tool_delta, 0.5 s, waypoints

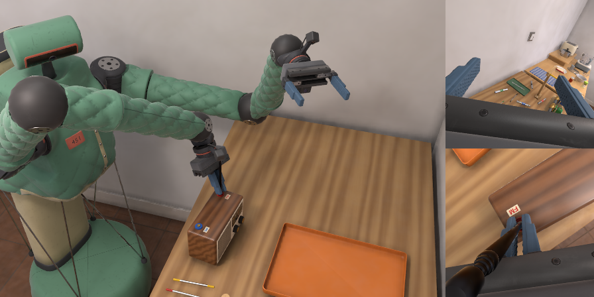R -11 1030 1066, 31 90 -30, -68 0 -73, 9. L 233 636 967, 31 7 -95, -95 -7 -32, 110. Base. Camera 1171, 0 63 77, 100 0 0

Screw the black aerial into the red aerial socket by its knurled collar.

R500499500466500571491 L500500499500500500500 B500500500
